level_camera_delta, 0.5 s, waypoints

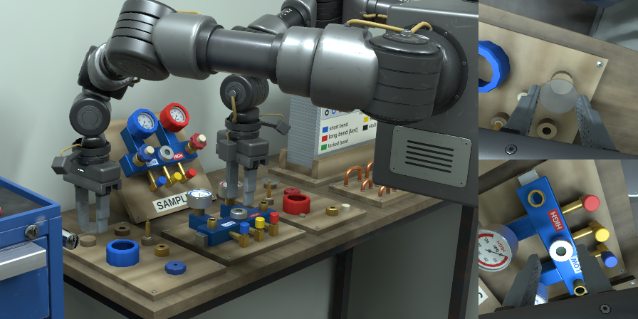R 23 519 1465, 0 100 0, 58 0 -81, 43. L -249 553 1380, 0 100 0, -75 0 66, 43. Base. Camera 595, 1 29 96, 100 -4 0

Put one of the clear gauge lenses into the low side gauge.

R520470590500512500505 L570470530500489500495 B501500500
